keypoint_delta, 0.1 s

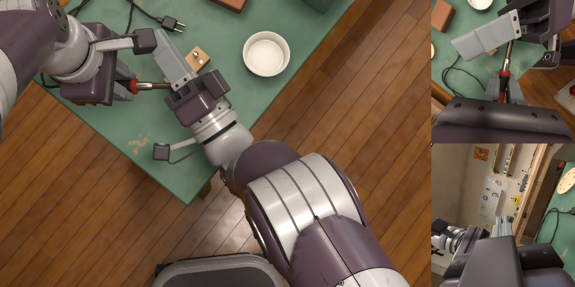R -79 649 249, -56 -20 80, 24 89 39, 2. L -132 682 195, 25 97 0, -6 2 -100, 19. Camera 824, 0 99 16, 100 0 0

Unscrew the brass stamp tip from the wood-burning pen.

R500500498492483491503522508 L501499501499499521497500483
